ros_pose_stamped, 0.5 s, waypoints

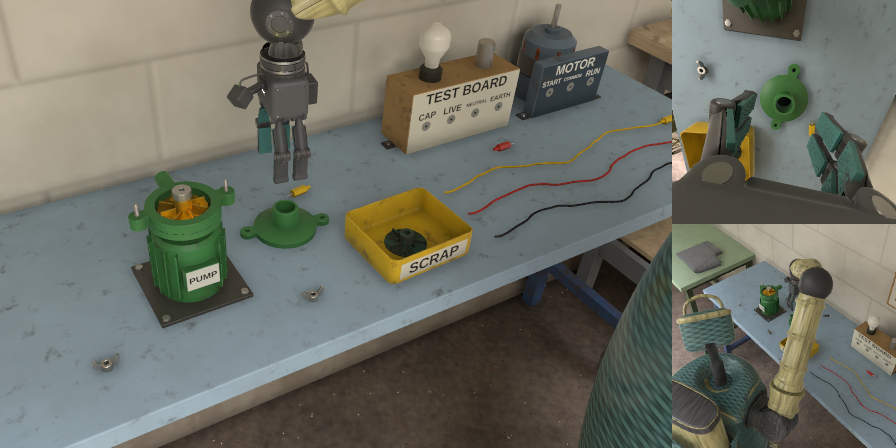R 730 36 923, 1 0 -100, 86 -51 0, 75. Camera 108 717 1519, 47 -63 -62, -78 -63 5
pose: {position: {x: 0.7299, y: 0.0359, z: 0.9227}, orientation: {x: -0.868, y: -0.496, z: -0.004, w: 0.000}}
gripper: {position: 0.0745}

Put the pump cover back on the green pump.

pose: {position: {x: 0.7297, y: 0.0283, z: 0.8564}, orientation: {x: -0.873, y: -0.488, z: -0.003, w: 0.002}}
